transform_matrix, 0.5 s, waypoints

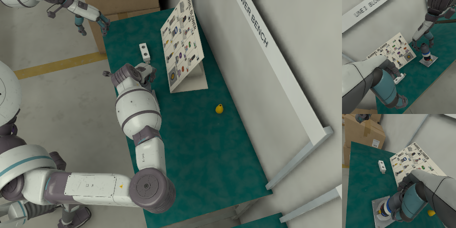R 694 -86 161, 1 -2 -100, 92 38 0, 62, tips 21 17 153, 30 99 155, 6 99 155. L 656 218 274, -1 0 -100, -80 60 0, 69, tips 22 -13 154, 30 -103 155, 6 -103 155. Base. Camera 330 -762 1340, 28 36 -89, 78 -63 -2
right matrix: -0.382 0.924 0.012 0.694 0.924 0.382 -0.018 -0.086 -0.021 0.004 -1.000 0.161; gripper: 0.062; thumb: 0.021 0.017 0.153; index: 0.030 0.099 0.155; middle: 0.006 0.099 0.155
left matrix: -0.602 -0.798 -0.007 0.656 -0.798 0.602 -0.002 0.218 0.006 0.004 -1.000 0.274; gripper: 0.069; thumb: 0.022 -0.013 0.154; index: 0.030 -0.103 0.155; middle: 0.006 -0.103 0.155
base: 0.000 0.000 0.000

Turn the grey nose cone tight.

right matrix: -0.889 0.457 0.009 0.692 0.458 0.889 0.008 -0.088 -0.005 0.012 -1.000 0.160
left matrix: -0.602 -0.798 -0.007 0.656 -0.798 0.602 -0.002 0.219 0.006 0.004 -1.000 0.274; gripper: 0.070
